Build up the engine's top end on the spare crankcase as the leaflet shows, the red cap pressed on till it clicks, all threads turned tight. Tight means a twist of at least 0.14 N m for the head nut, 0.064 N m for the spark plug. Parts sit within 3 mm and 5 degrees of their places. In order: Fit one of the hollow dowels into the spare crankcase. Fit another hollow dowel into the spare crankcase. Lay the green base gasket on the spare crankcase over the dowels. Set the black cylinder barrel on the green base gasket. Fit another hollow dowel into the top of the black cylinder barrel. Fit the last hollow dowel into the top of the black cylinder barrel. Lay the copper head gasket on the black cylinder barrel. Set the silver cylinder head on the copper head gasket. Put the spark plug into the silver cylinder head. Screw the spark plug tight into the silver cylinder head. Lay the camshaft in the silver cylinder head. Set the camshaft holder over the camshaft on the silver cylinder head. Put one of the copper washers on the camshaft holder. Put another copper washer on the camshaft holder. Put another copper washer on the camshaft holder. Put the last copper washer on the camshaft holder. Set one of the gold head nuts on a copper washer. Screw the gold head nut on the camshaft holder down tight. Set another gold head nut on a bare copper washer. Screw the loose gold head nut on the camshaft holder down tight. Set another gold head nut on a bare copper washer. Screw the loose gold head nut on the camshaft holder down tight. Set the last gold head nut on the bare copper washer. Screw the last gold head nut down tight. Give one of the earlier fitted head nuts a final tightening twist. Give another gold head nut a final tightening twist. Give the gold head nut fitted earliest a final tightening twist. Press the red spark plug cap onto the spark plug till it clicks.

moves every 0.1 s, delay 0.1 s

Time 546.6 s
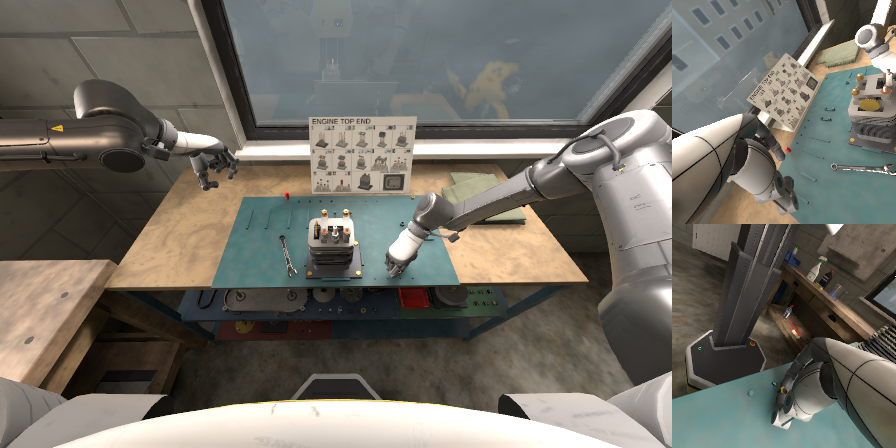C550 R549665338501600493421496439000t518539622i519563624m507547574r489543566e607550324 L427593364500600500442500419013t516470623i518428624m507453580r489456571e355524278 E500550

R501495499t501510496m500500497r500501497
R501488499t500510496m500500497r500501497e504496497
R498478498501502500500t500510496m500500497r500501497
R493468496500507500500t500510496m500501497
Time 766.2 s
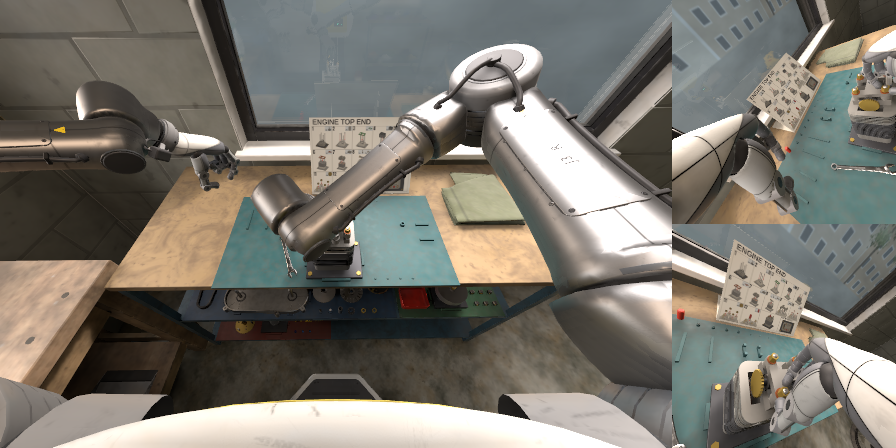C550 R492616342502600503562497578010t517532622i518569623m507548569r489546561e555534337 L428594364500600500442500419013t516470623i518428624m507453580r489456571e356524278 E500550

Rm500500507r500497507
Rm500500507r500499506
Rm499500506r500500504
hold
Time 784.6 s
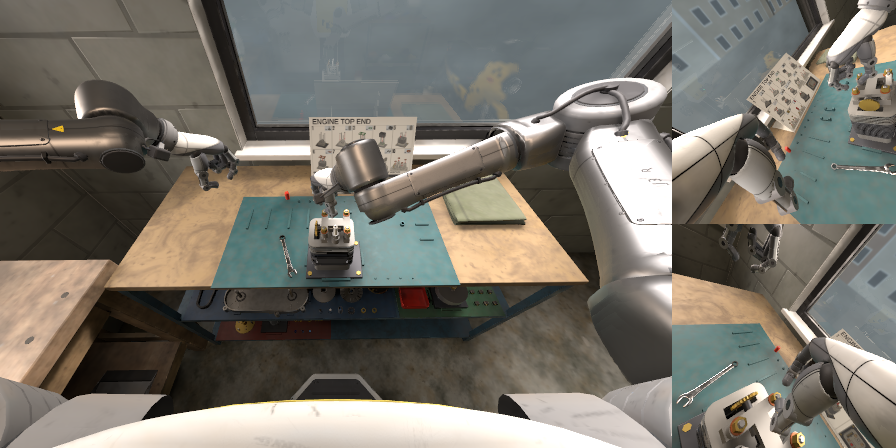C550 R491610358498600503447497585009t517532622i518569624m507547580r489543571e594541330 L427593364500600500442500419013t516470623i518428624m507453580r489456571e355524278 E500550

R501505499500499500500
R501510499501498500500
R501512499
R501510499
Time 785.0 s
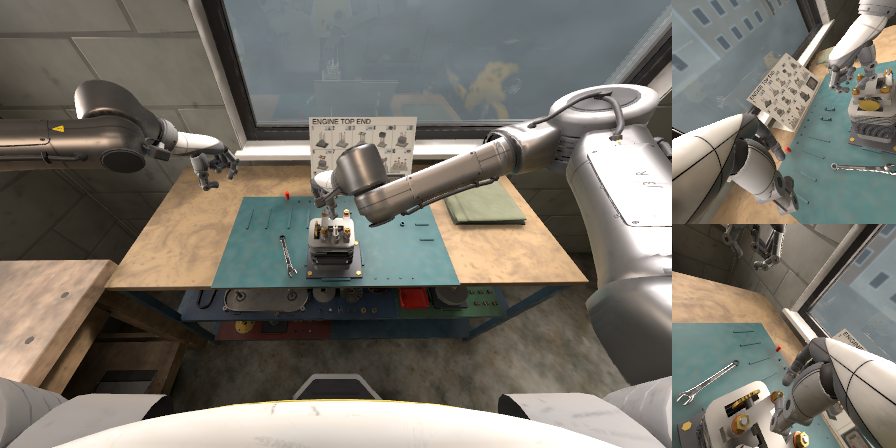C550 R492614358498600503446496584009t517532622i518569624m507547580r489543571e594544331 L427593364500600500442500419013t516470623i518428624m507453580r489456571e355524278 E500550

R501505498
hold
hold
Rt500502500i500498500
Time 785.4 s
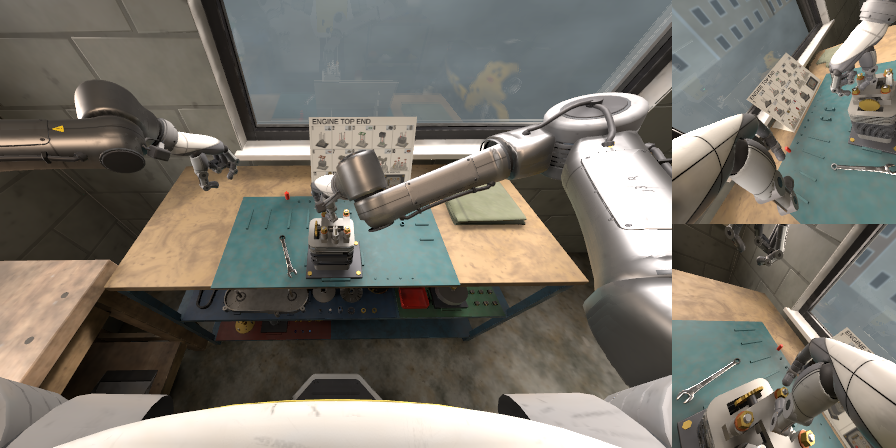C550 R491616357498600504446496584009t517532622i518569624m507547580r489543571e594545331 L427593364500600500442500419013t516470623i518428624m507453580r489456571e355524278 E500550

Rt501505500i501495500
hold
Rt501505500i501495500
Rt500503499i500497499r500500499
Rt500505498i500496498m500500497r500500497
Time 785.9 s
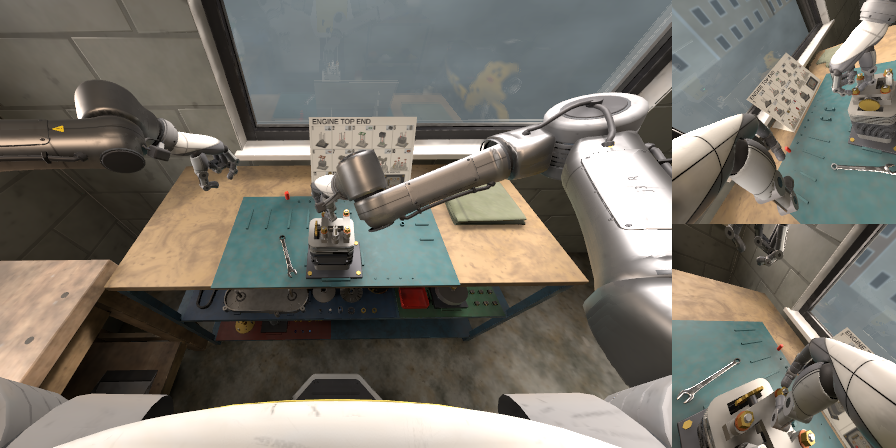C550 R491616357498600504446496584002t517537623i519564624m507547580r489543571e594545331 L427593364500600500442500419013t516470623i518428624m507453580r489456571e355524278 E500550

Rt501507497i501494496
Rt500507497i501495497m500500496r500500497
Rt501508498i501494498m500500497r500500497
Rt501508498m500500497r500500497
Rt501508498m500500497r500500497
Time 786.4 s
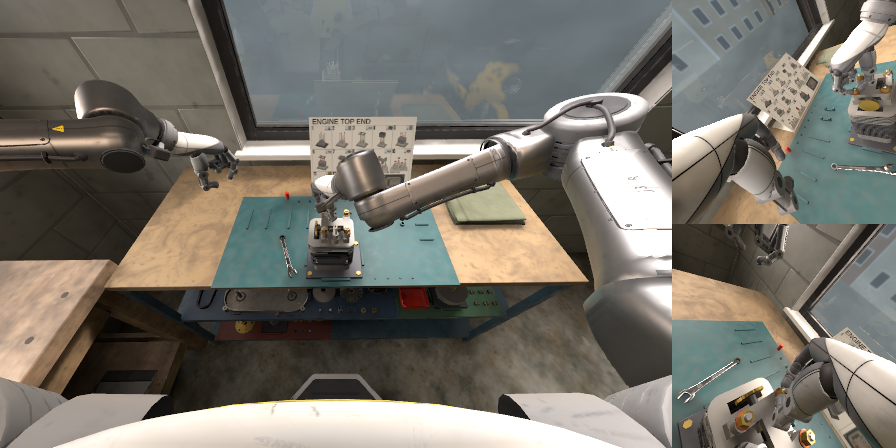C550 R491616357498600503446496584001t517537622i519563623m507547575r489543566e594545331 L427593364500600500442500419013t516470623i518428624m507453580r489456571e355524278 E500550

R501499500500503500500t501510497i501493497m500500497r500501497
R501499500500515500500t501514494i502488494m500500497r500501497e489502505
R501500499500528500500t501515494i502487493m500500497r500501497
R501501498500535500500t501515495m499500497
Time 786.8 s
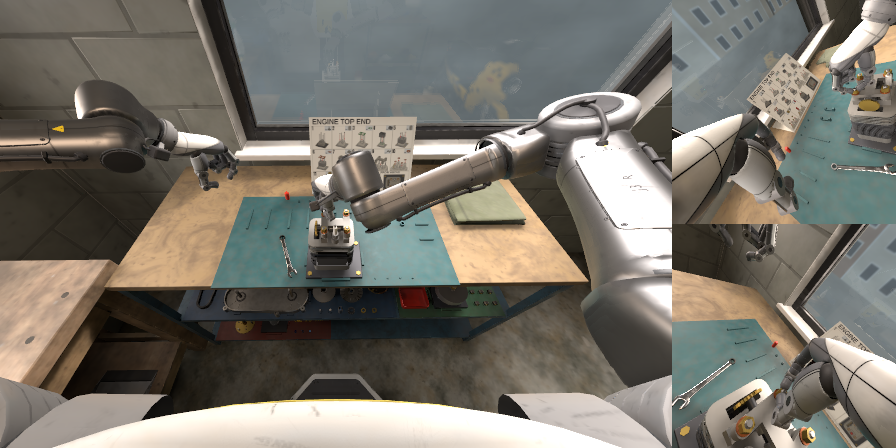C550 R491614358498600504464496593000t518538621i520559621m508548572r489544563e589546333 L427593364500600500442500419013t516470623i518428624m507453580r489456571e355524279 E500550

R501505499499536500500t501515496i502491496m499500497r500501498e465510511
R501506499499536500500t502516495m499500497e462510510
R501506498500537499500t502516495m499501497r500502499e462512508
R500507498500537499500t502516494e458503508
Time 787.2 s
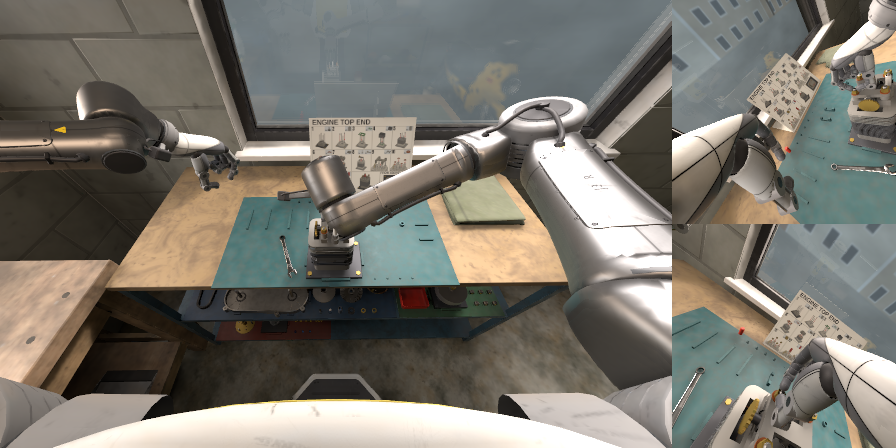C550 R492615358500600504516496599000t518538622i521558621m507548568r489545561e576550337 L427594364500600500442500419014t516470623i518428624m507453580r489456571e355524279 E500550

R499507498500537499500t502516494e457486506
R499506499499537499500t501516494e457474504
R500506499499534499500t501516495e460473501
R500506499500522499500t501516495e471481499
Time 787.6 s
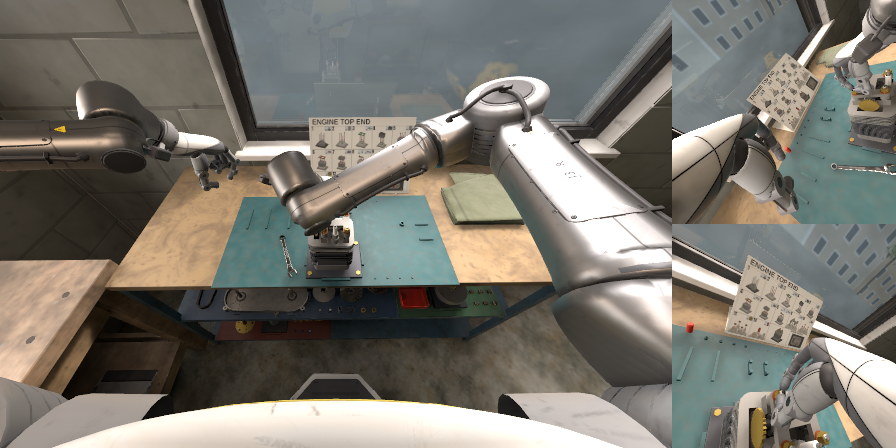C550 R492615358501600503563497578000t518538622i521559620m507549568r489546561e559540338 L427594365500600500442500419014t516470623i518428624m507453580r489456571e355524279 E500550

R500505499500509499500t501515494e486494499
Rt501510496i500495499m500499503r500499502e494502500
R501506499t500501499i499503502m500498508r500497507
Rt499494500i498510503m500499507r500499508
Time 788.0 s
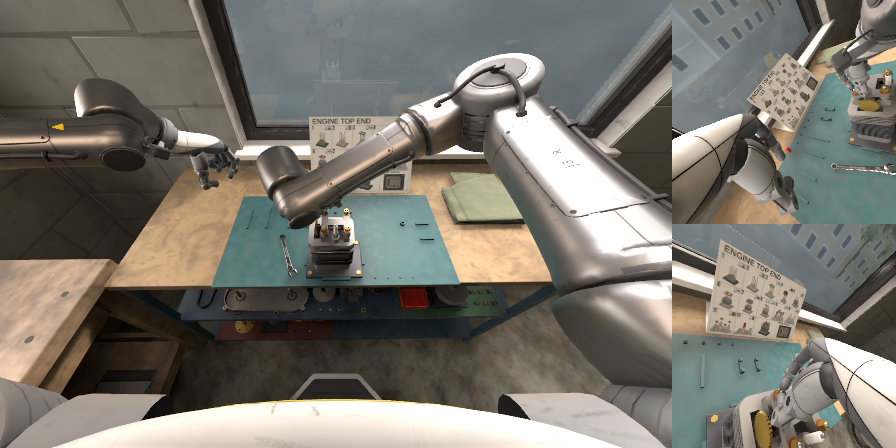C550 R492614358502600503569496573000t518538622i521559620m507548571r489545563e557536338 L428593364500600500442500419014t516470623i518428624m507453580r489456571e355524279 E500550

Ri497511504m500498509r500499506
Ri497513505m499500506r500499505
Ri496514506r500499503
Ri497510505
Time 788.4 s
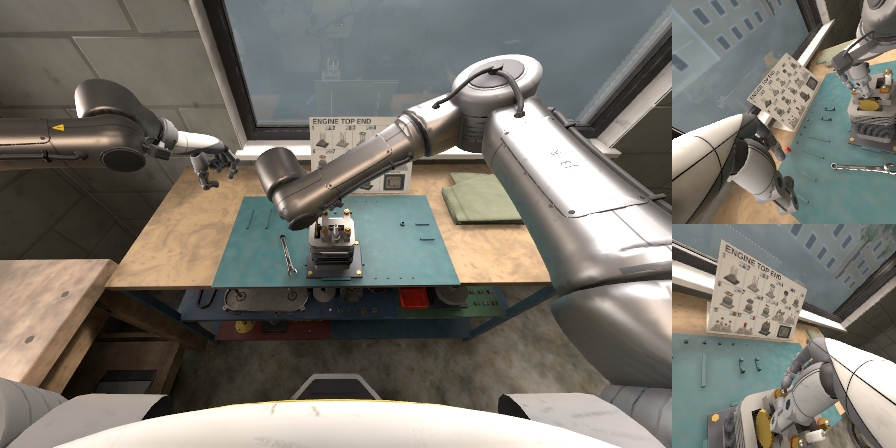C550 R492614358502600503569496573006t517533622i520563620m507547579r490543571e557537338 L428593364500600500442500419013t516470623i518428624m507453580r489456571e356524279 E500550

Ri497510505
Ri497512506
Ri497513507
Ri497515507
Ri496516508
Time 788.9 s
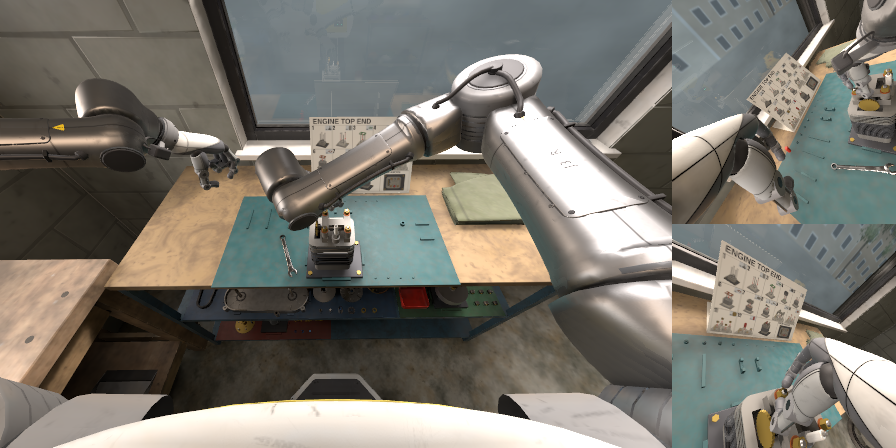C550 R491614358503600503569496573006t517533622i519563620m506547580r489544571e557537338 L428593364500600500442500419013t516470623i518428624m507453580r489456571e356524279 E500550

Ri496517508
R502499500i499503501e500496500
R501491499i501493497e498488499
R500489497i502491496e496483498
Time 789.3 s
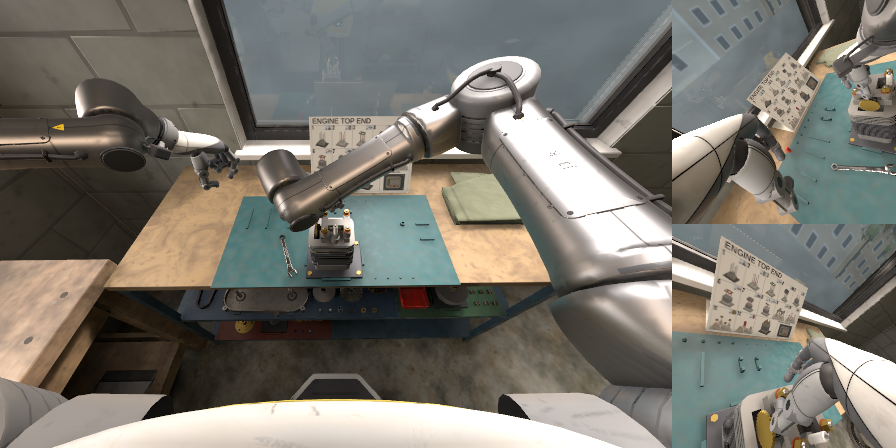C550 R492615357503600503569496573013t517533622i516578627m506547580r489544571e556535337 L428593364500600500442500419013t516470623i518428624m507453580r489456571e355524278 E500550

R500491497i501493498e497486498
R501494499e498493499
Re500499500
hold
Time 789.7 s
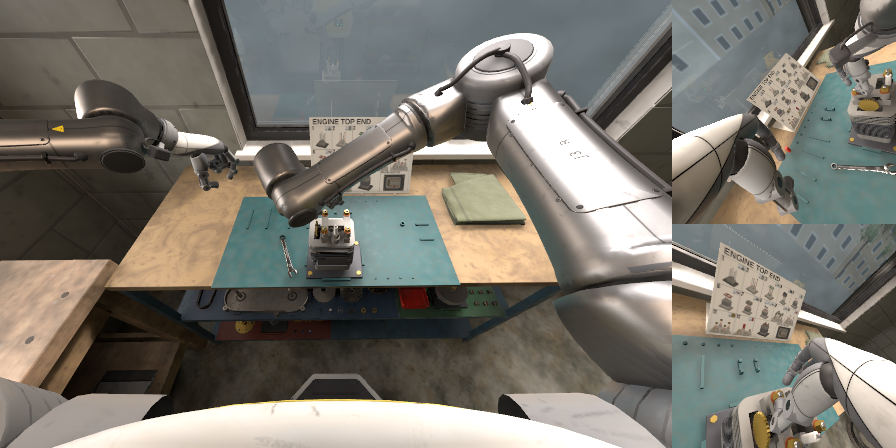C550 R492612357503600503569496573010t517533622i518570624m506547580r489544571e556531337 L428593364500600500442500419013t516470623i518428624m507453580r489456571e356524279 E500550

hold
R501499498500496500500
R501499498500492500500
R501499499500486500500
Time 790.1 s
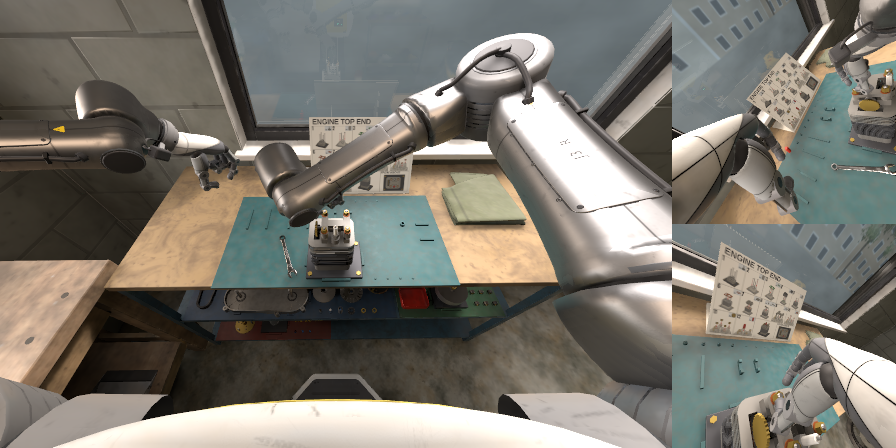C550 R492612357503600503566496575009t517533622i518570624m506547580r489544571e557531336 L428593364500600500442500419013t516470623i518428624m507453580r489456571e356524278 E500550

R502500499500481500500
R502500499500476501500e521497499
R502500499500472501500
R502500499500471501500e526496497
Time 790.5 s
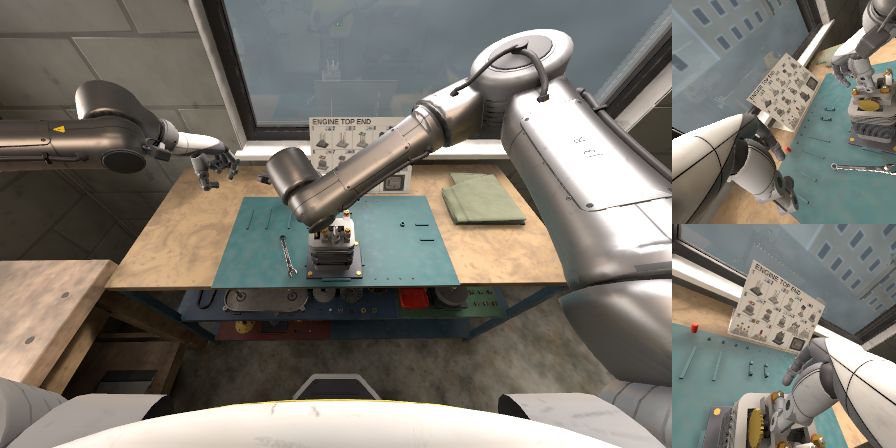C550 R492612357502600503540496591009t517533622i518570624m506547580r489544571e565529336 L428593364500600500442500419013t516470623i518428624m507453580r489456571e356524278 E500550

R502500499500471501500
R501500500500470501500
R501500500500470501500
R502500499500472501500e528500494
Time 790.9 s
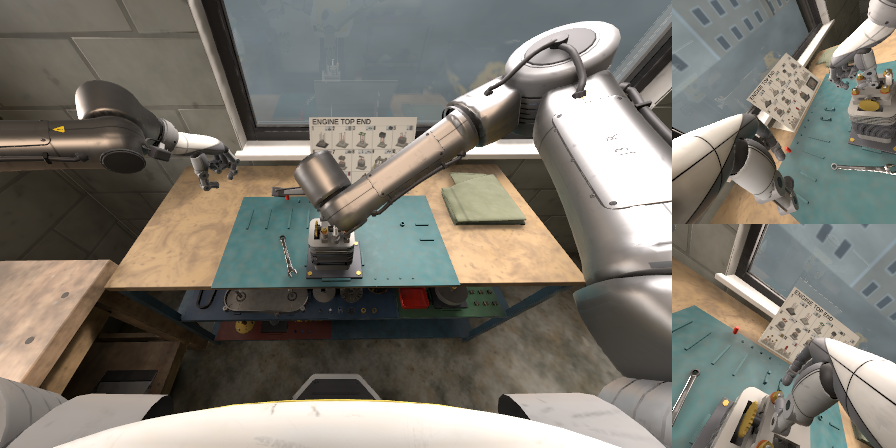C550 R492613358500600503498497600009t517533622i518570624m506547580r489544571e577529334 L428593364500600500442500419013t516470623i518428624m507453580r489456571e356524278 E500550

R502500499500475501500
R502501500500480501500
R501503500500486501500
R501506499500492501500
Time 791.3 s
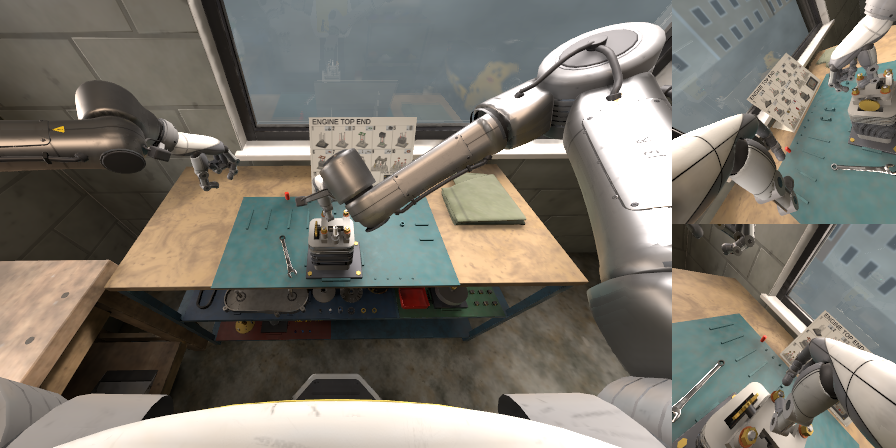C550 R492613358499600503465496594009t517533622i518570624m506547580r489544571e584529332 L427593364500600500442500419013t516470623i518428624m507453580r489456571e355524278 E500550

R501507499t500501500i500497499
R501504499t501504500i501494499
R501501499
Rt501504500i501495500
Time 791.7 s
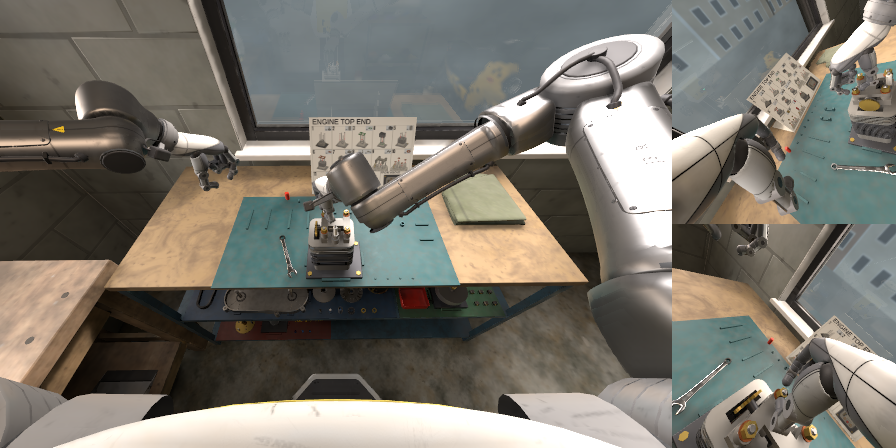C550 R492616358499600503461496592006t517535622i518567624m506547580r489544571e585531332 L427593364500600500442500419013t516470623i518428624m507453580r489456571e355524278 E500550

Rt500501500i500499500
Rt500503499i500498499m500500499r500500499
Rt500506498i500495497m501500496r500500497
Rt501506498i501495497
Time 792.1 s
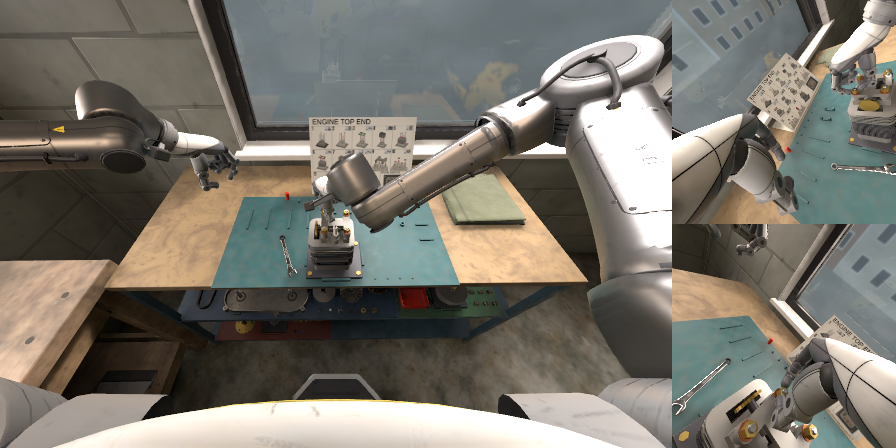C550 R492616358498600503461496592002t517536622i519563623m507547578r489544570e585531332 L427593364500600500442500419013t516470623i518428624m507453580r489456571e355524278 E500550

Rt501507498i501494498m500500497r500500497
R501499499t501507498m500500497r500500497
Rt500507498i500496499m500500497r500500497
Rt500507498m500500497r500500497
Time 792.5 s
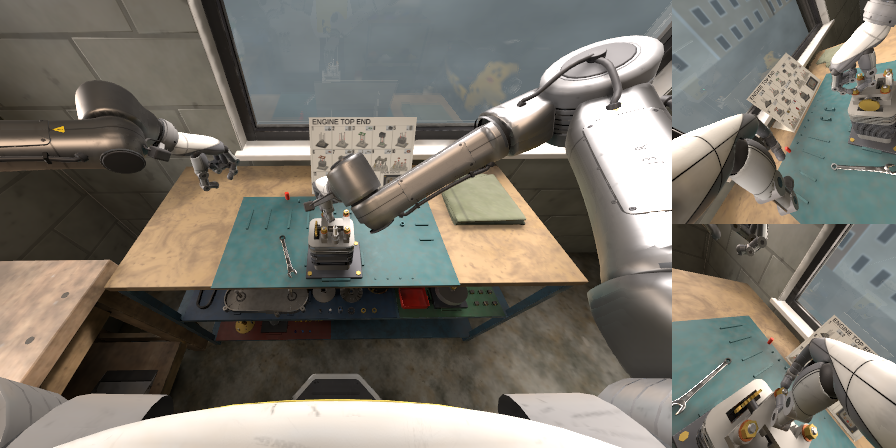C550 R492616358498600503461496592001t517537622i519562623m507547574r489544566e585531332 L427593364500600500442500419013t516470623i518428624m507453580r489456571e355524278 E500550

Rt501507498i501496498m500500497r500501497
Rt501507498m500500497r500501497
Rt501507498m500500497r500501497
hold
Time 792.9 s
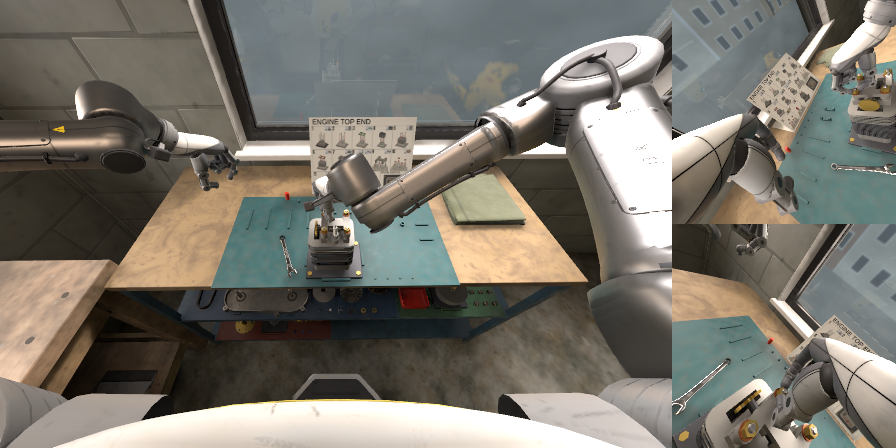C550 R492616358498600503461496592001t518537622i519562623m507547570r489545562e585531332 L427593364500600500442500419013t516470623i518428624m507453580r489456571e355524278 E500550

Rt500507498m500501498r500501498
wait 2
R501499499500512500500t501508497i501494497m500501500r499501500e488499503
R501500499500525500500t501513495i501490495
R500500499500530500500t501514495i501489495
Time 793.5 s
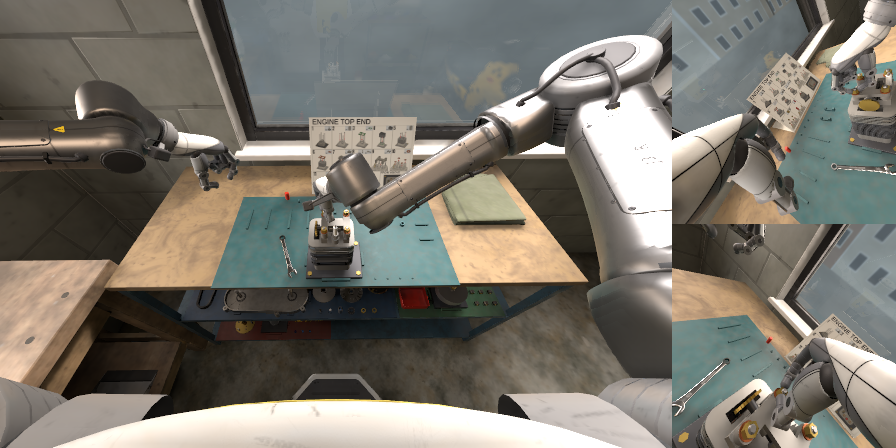C550 R492615358498600503472496596001t518537622i519562622m507548568r489546561e581531334 L427593364500600500442500419013t516470623i518428624m507453580r489456571e355524278 E500550

R500499499500530500500t501514495i502489495e470503507
R502501498500530499500t501514496m500500499
R503505498500531499500t501514496e468506506
R502506499499530499500t501515495e469508505
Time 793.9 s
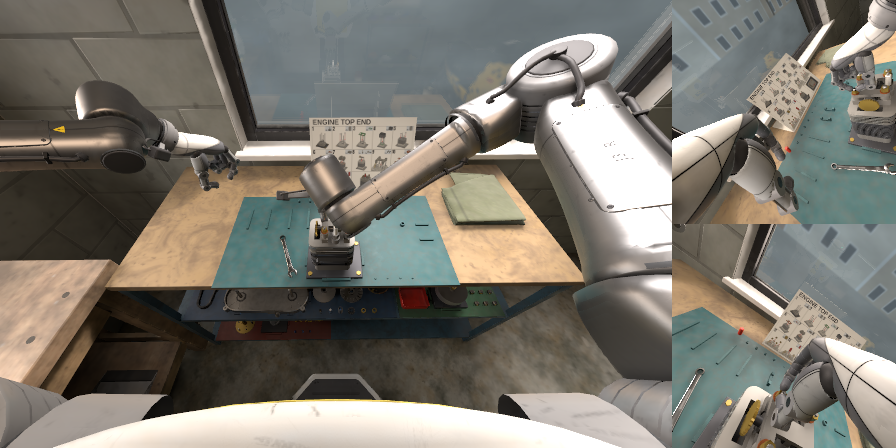C550 R492614358500600504515496599000t518537622i520559621m507549569r488546561e570532337 L428594364500600500442500419014t516470623i518428624m507453580r489456571e356524279 E500550

R501506499499528499500t501515495r500500499e472509504
R501506499500518499500t501515495e480507502
Rt501515495i501492497
R501506499500502499500t501510496i500496499m500499503r501499503
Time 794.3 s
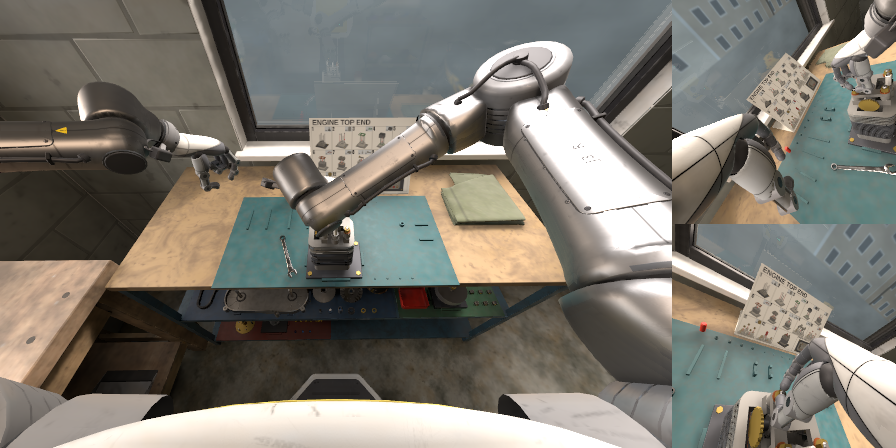C550 R492614358501600504545496589000t517537622i520558620m507549568r488546560e563533337 L428593364500600500442500419014t516470623i518428624m507453580r489456571e356524279 E500550

Rt500502499i499504502m499499506r501499505
Rt499496500i498510503m499499511r501498510
Rt499495501i498511504r500498509
Rt499495501i497511505m500500507r500499506
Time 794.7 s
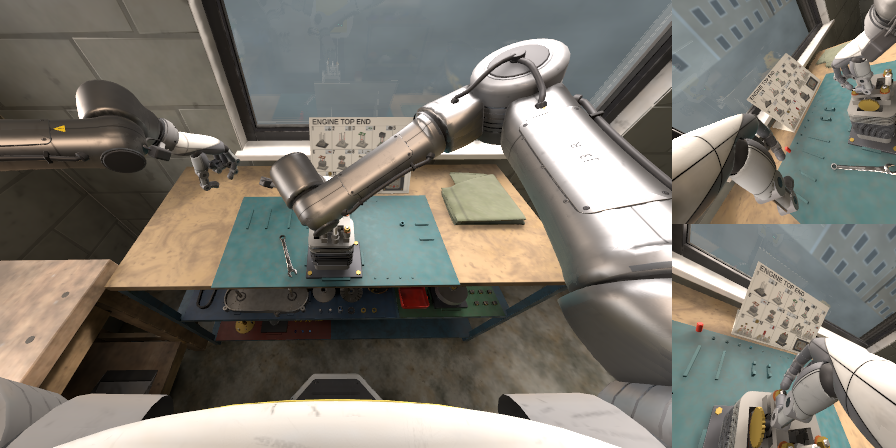C550 R492614358501600504546496589001t517536622i520561619m507547575r490544567e562533337 L428593364500600500442500419013t516470623i518428624m507453580r489456571e356524279 E500550

Ri497512505m500500502
Ri499505502m500500502
Ri500499500
hold
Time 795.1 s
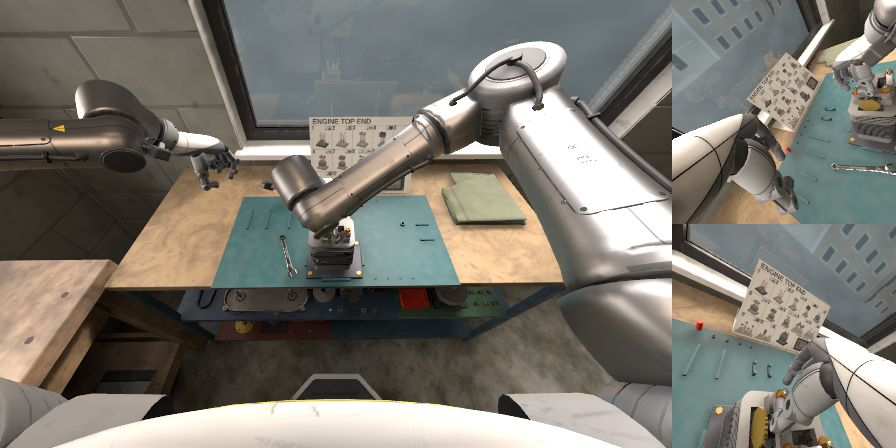C550 R492616357502600503546496589011t517532622i517572624m507547580r490544571e562533336 L428593364500600500442500419013t516470623i518428624m507453580r489456571e356524278 E500550

Ri500497499
hold
hold
R501493499
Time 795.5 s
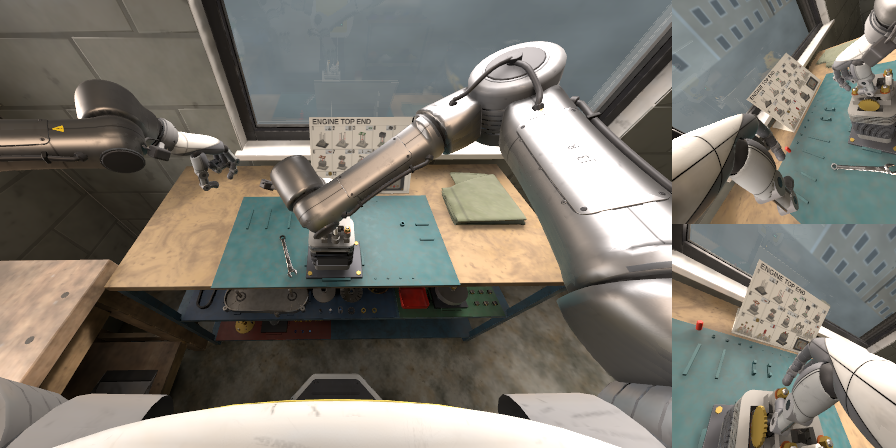C550 R492616357502600503546496589010t517532622i518570624m507547580r490544571e562533337 L428593364500600500442500419013t516470623i518428624m507453580r489456571e356524278 E500550

R502485499
R503476498500497500500
R506473498500493500500
R514480499500483500500
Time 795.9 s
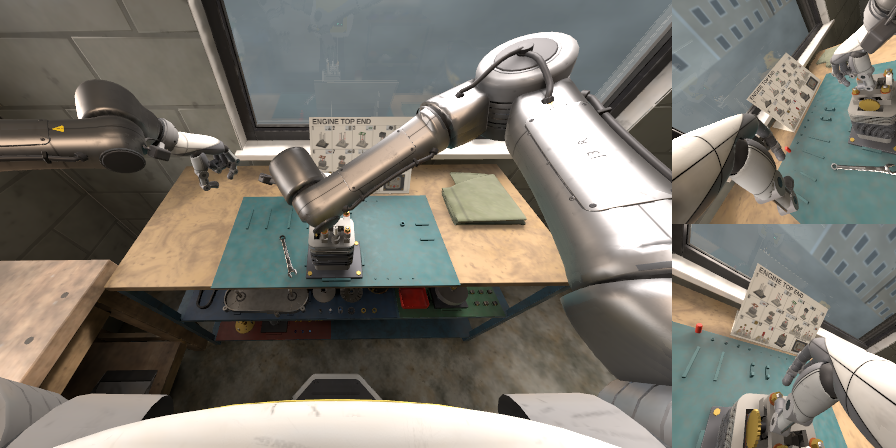C550 R492609357502600504543496590010t517532622i518570624m507547580r490544571e565528336 L428593364500600500442500419013t516470623i518428624m507453580r489456571e356524278 E500550

R521490499500473501500e545489491
R525496499500468501500e555495488
R526499499500467500500e557500485
R524505499500470500500
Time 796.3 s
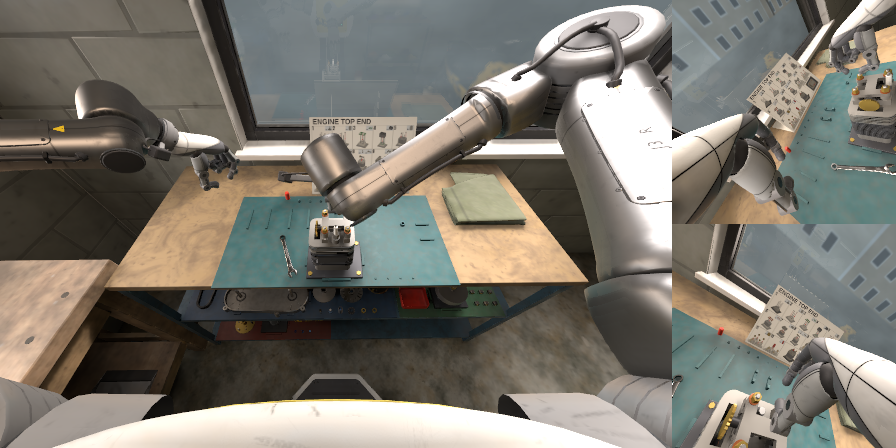C550 R500605357500600504506496600010t517532622i518570624m507547580r490544571e586525331 L428593364500600500442500419013t516470623i518428624m507453580r489456571e356524278 E500550

R519510499499475501500
R511513499499485501500
R505514499500494501500
R501509499
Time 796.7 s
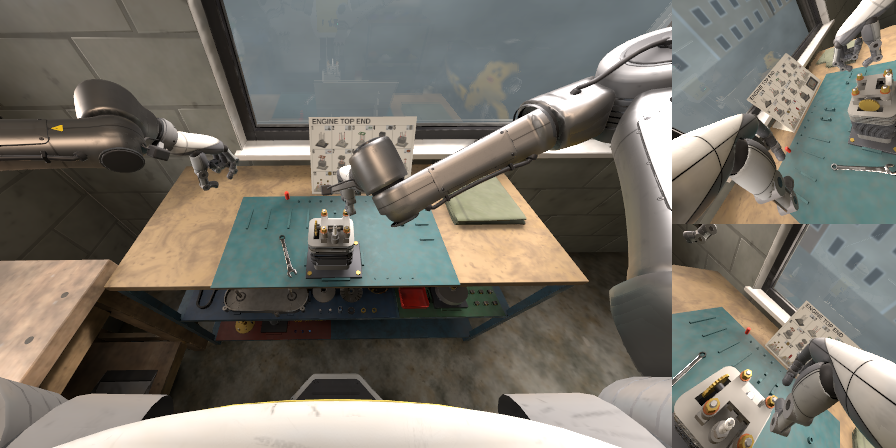C550 R506609358500600503476497597010t517532622i518570624m507547580r490544571e597529327 L427593364500600500442500419013t516470623i518428624m507453580r489456571e355524278 E500550

R500503499
hold
hold
hold
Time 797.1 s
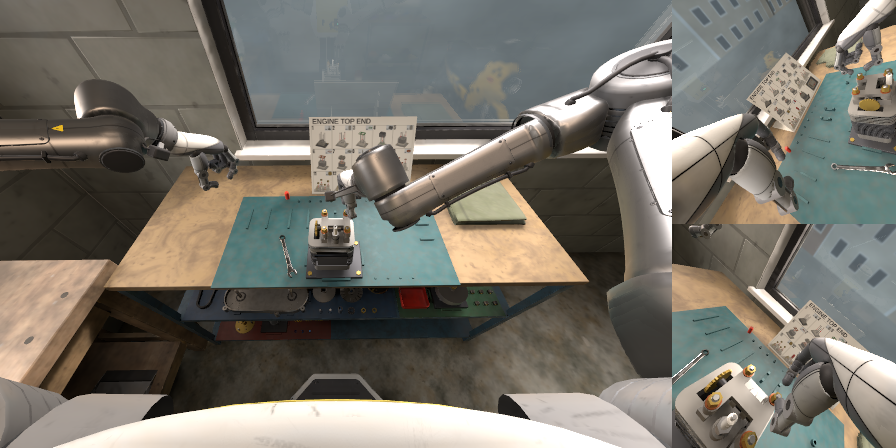C550 R506610357499600504476496597010t517532622i518570624m507547580r490544571e598530327 L427593364500600500442500419013t516470623i518428624m507453580r489456571e355524278 E500550

hold
R501505499500499500500
R501510500
R501512500
R502509499500500500500
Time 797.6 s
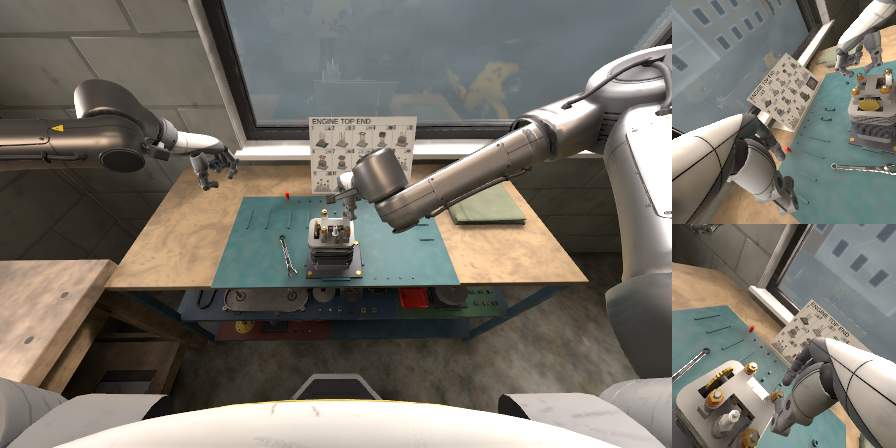C550 R506613358499600503475496597010t517532622i518570624m507547580r490544571e598533328 L427593364500600500442500419013t516470623i518428624m507453580r489456571e355524278 E500550

R502505498
hold
hold
Rt500502500i500498500
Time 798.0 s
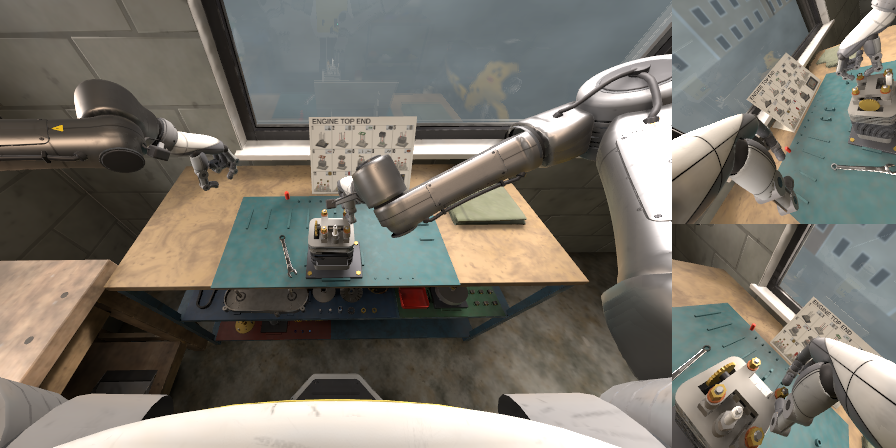C550 R507615358499600503475497597010t517532622i518570624m507547580r490544571e598535328 L427593364500600500442500419013t516470623i518428624m507453580r489456571e355524278 E500550

Rt501505500i501495500
hold
Rt501505500i501495500
Rt500502499i500498499m500500499
Rt500505498i500496498m500500497r500500498
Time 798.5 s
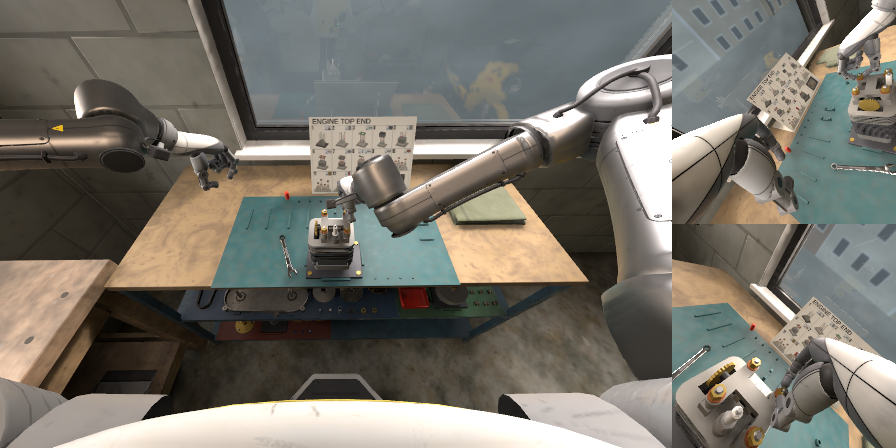C550 R507615358499600503475497597003t517537623i519565624m507547580r490544571e598534328 L427593364500600500442500419013t516470623i518428624m507453580r489456571e355524278 E500550

Rt501507497i501494496m500500496r500500497
Rt501507498r500500497
Rt501507498i501495498m500500497r500500497
Rt500507498m500500497r500500497
Rt500507498m500500497r500500497
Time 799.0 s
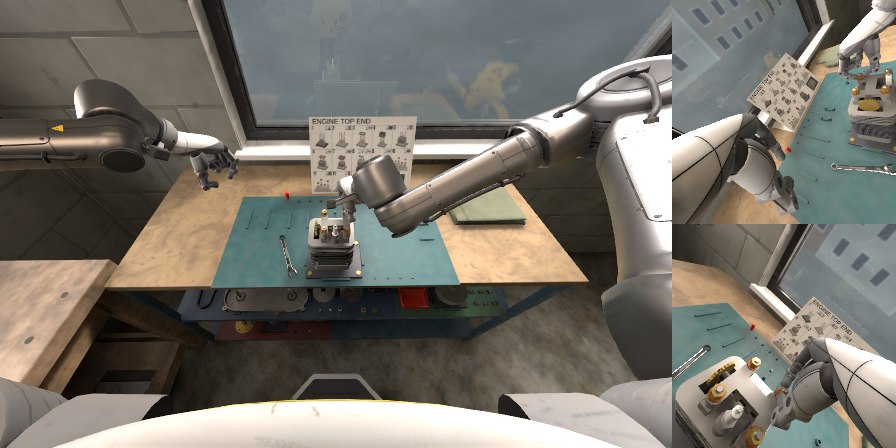C550 R507615358499600503475497597001t518538622i519563623m507547575r490544567e598535328 L427593364500600500442500419013t516470623i518428624m507453580r489456571e355524278 E500550

R500499499500502500500t501508497i501493497m500500497r500500497e495497502
R500499499500512500500t501513495i502489495m500500497r500501497e487498506
R500499499500523500500t501514495i502488494m500500497r500501497
R500499499500528500500t501514495m500500497r500501497
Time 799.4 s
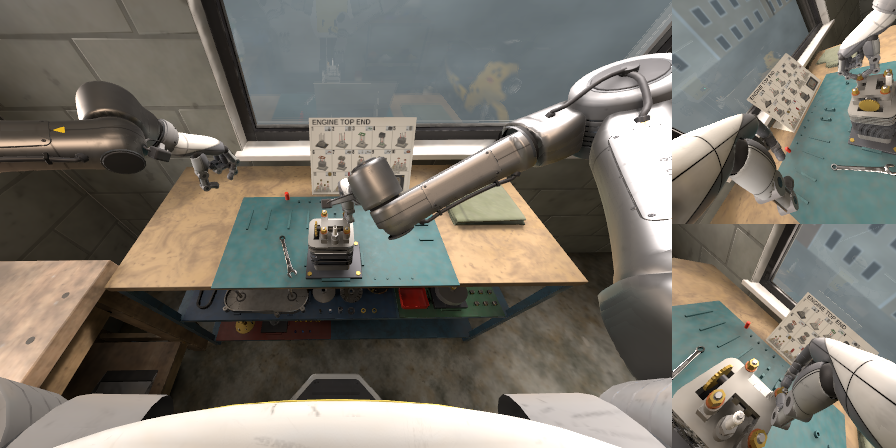C550 R507616358499600503492497600000t518538622i519562622m507547571r490545563e593535330 L427594364500600500442500419013t516470623i518428624m507453580r489456571e355524278 E500550

R500499499500530499500t501514495m500501497e469503511
R501502498500531499500t501514495r499501498
R502506499500530499500t501515495i501491497m500501498
R502506499499530499500t501515495r500501499e471508509
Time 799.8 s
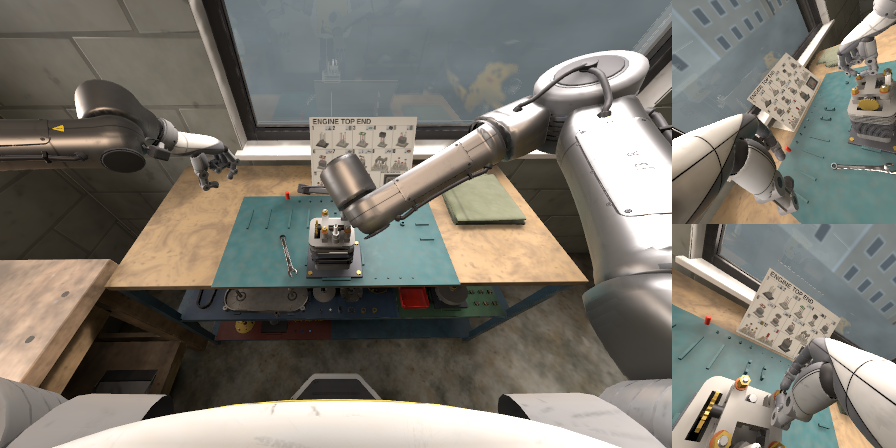C550 R507614358501600504534496594000t518538622i520559620m507548569r489546560e582535335 L428593364500600500442500419014t516470623i518428624m507453580r489456571e356524279 E500550

R502506499499528499500t501515495r500501500e471507507
R501506498500518499500t501515494
R501506498500507500500t501515494
Rt501510496i501496499m499499502r500499502
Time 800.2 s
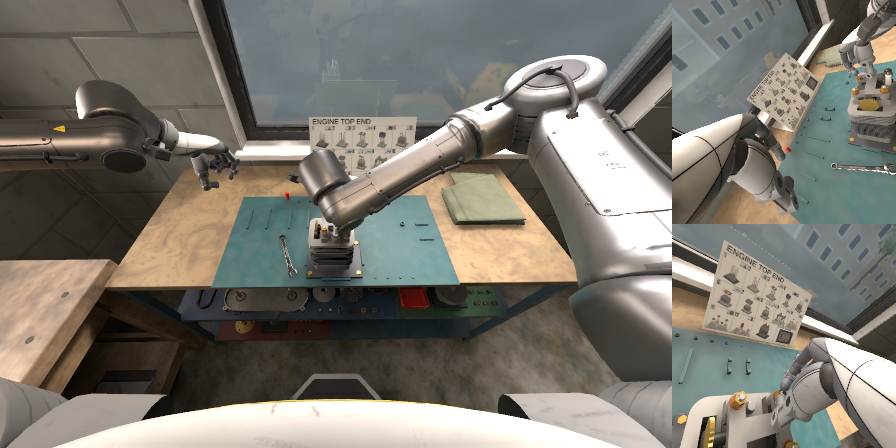C550 R507614358502600503558496582000t518538622i520559620m508548568r489547560e575536336 L428593364500600500442500419014t516470623i518428624m507453580r489456571e356524279 E500550

Rt500502499i499504502m499499506r500497507
Rt499495500i498510503m499497509r500499508
Ri497511504m500498509r500499506
Ri497512505m500500507r500499505
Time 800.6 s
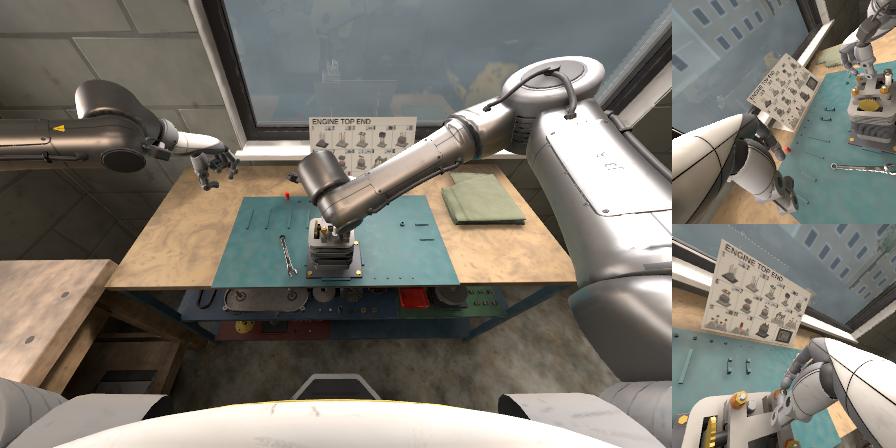C550 R506614358502600503558496581002t517535622i520562619m507545575r489545568e575537336 L428593364500600500442500419014t516470623i518428624m507453580r489456571e356524279 E500550

Ri498510505m500501503
Rt500499500i498511506m500501501
Ri498512506m500501501
Ri497513507
